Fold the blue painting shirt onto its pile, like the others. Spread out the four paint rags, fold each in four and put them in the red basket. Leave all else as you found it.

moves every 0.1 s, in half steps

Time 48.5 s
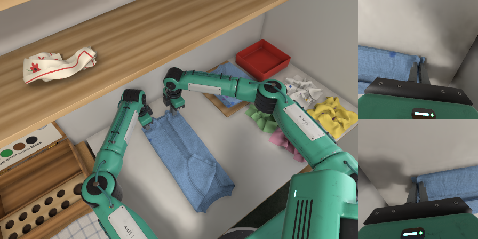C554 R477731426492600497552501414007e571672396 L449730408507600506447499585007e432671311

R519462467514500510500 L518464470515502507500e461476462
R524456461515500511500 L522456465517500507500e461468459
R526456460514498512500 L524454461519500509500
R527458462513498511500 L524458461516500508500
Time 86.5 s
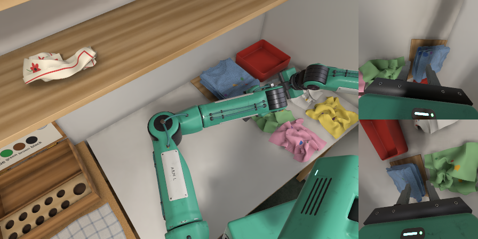C554 R586702433462578550532562428039e689649363 L554700413478579558454440565042e477662356

R508506473489530505500 L465500468497508485500
R509506471488530504500 L465500468497508485500
R509506471488530504500 L464502467497508485500
R509506471488530504500e497492502 L465500468497508485500
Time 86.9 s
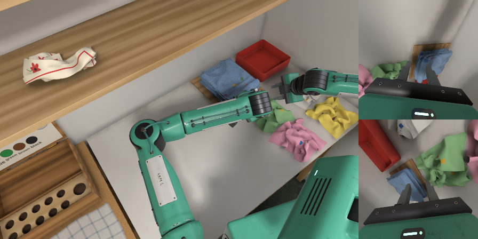C554 R588703428469581551515557419040e690649362 L547700407489581557452445569042e464666352

R509506471489528505500e496488501 L464500469498506487500
R509506471491528504500 L465500468498506487500
R509508471488530504500 L464502467495508486500
R509508471488530504500 L465498468497508485500
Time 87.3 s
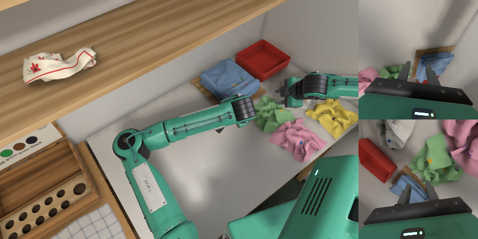C554 R590705422478584550492549413040e689647362 L539700400502583555451453573042e451669346

R508506470488530504497 L465498468497506485500
R508506470488530504497 L465500468497508485500
R508506470489530505500 L464500467497508485500
R508506470489530505500 L464500467497508485500e444512456
